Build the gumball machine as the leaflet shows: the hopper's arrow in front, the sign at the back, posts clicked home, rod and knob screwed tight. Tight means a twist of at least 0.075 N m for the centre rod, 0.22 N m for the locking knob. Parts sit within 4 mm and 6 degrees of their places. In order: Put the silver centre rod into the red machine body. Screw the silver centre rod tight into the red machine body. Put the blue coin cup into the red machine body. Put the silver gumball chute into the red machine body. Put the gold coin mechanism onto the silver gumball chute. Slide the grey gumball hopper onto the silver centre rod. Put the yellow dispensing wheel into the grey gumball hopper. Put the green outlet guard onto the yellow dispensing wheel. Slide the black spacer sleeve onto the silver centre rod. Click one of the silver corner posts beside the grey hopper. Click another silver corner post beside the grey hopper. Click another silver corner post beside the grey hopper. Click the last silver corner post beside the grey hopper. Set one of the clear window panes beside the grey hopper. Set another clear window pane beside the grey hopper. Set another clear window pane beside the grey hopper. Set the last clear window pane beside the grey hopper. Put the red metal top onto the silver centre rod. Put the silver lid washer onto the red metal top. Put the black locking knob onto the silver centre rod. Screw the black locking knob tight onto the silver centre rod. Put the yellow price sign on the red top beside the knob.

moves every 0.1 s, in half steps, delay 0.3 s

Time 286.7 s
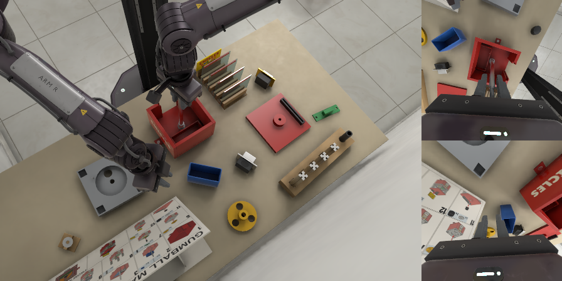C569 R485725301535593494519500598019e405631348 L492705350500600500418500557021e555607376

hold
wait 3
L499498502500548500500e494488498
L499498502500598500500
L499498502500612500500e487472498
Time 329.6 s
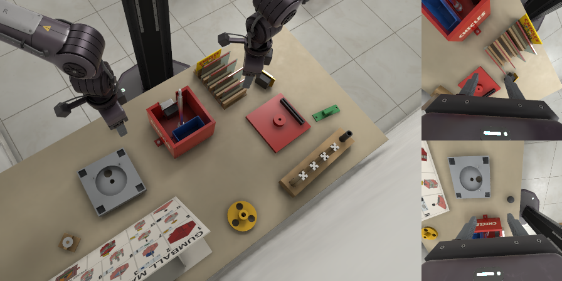C569 R451704335501600500442500582070e385604351 L543711378499600500521500598060e592611425

L554534560500540500500e501524592
L553540562500534500500
L549544559500526500500
L529544539498516499500
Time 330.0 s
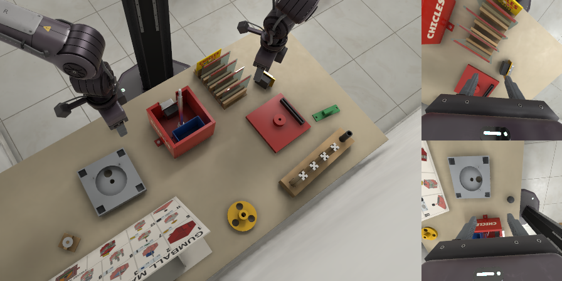C569 R451704335501600500442500582070e385604351 L556718389499600500550501586060e594618445

L509538516
L501520503
hold
hold
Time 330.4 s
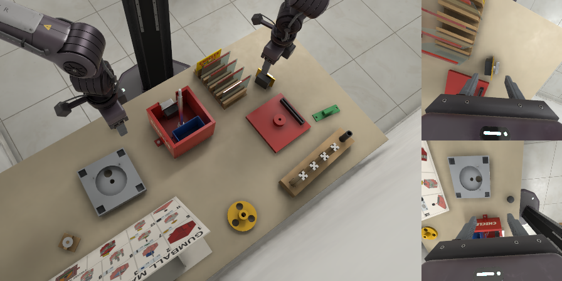C569 R451703335501600500442500582070e385604351 L563728398500600499561501579060e593619454

L498498503
L498500503
L499512502500498500500
L497526501
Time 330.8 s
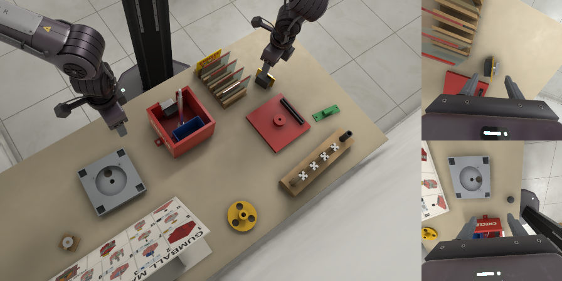C569 R451704335501600500442500582070e385604351 L563729398500600499561501579060e593619454

L497542501500498500500
L497552501500498500500
L499554502500498500500e501514460
L498550503e498518463
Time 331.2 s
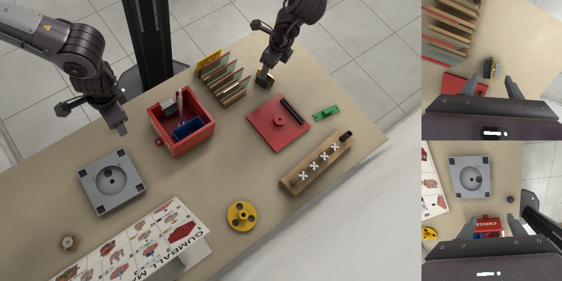C569 R451704335501600500442500582070e385604351 L563735398500600500560501580060e594620449

L498538503e498516470
L497522501
L497510501
hold
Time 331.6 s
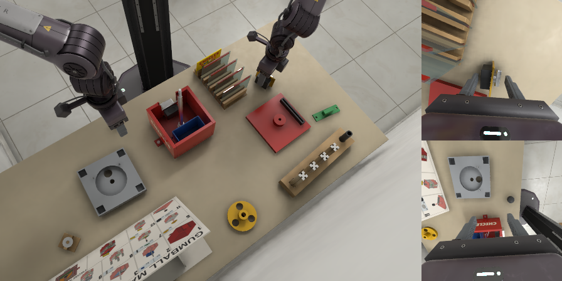C569 R451703335501600500442500582070e385604351 L563746398499600500559500581060e594623442

hold
L499498502500500500460
L499498502500500500460
L499498502500500500460
L499498502500500500460
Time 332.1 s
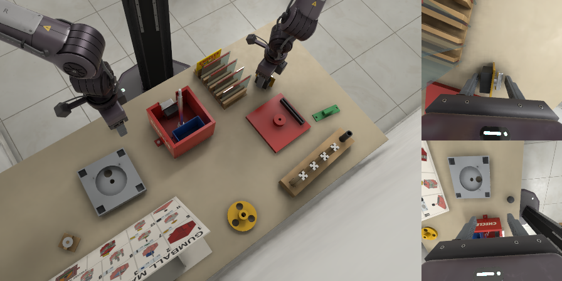C569 R451704335501600500442500582070e385604351 L563748398499600500559501581060e594623441

L499498502500500500490
L499498502498500499490
L498498503498500499490
hold
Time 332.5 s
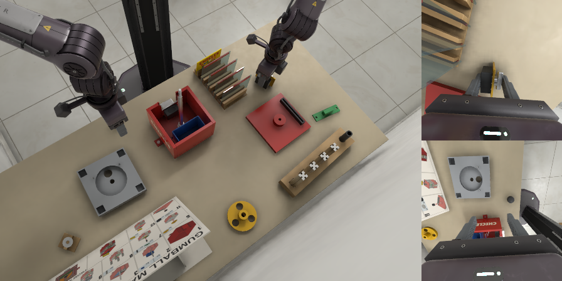C569 R451704335501600500442500582070e385604351 L563748398499600500559501581044e594623441

hold
L497498501
hold
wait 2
L497498501500500500500
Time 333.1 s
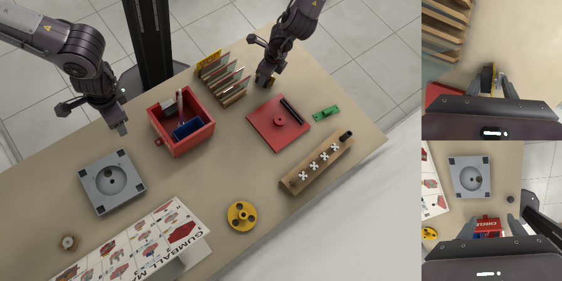C569 R451704335501600500442500582070e385604351 L563748398500600499559501581044e594623441

L496498499
hold
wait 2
L497482501
L497464501
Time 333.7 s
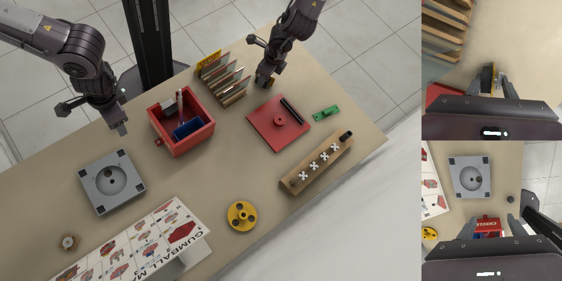C569 R451704335501600500442500582070e385604351 L563748398499600500559501581044e594623440

L496440499500494500500
L494420498500486500500
L488406489501480498500
L479406481501476498500
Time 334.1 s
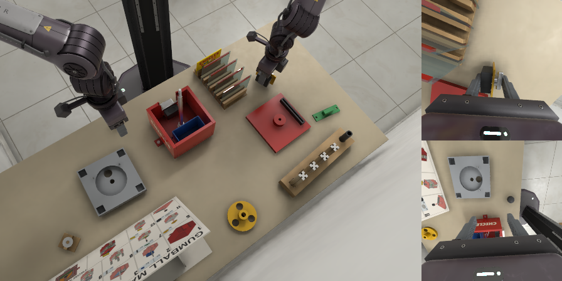C569 R451704335501600500442500582070e385604351 L563740397499600500558501582044e594621446

L466416465500474500500
L455432448500470500500
L440452438502468501500
L428470435502466501500
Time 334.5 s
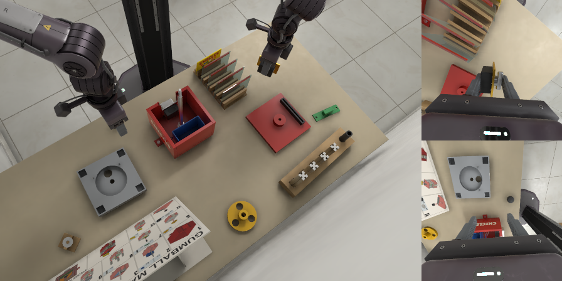C569 R451704335501600500442500582070e385604351 L558721393500600499542501591044e594619450

L420478440500464500500e487496383
L417480447498464499500e476490385
L415478455500464500500
L411478460499464502500e459486396
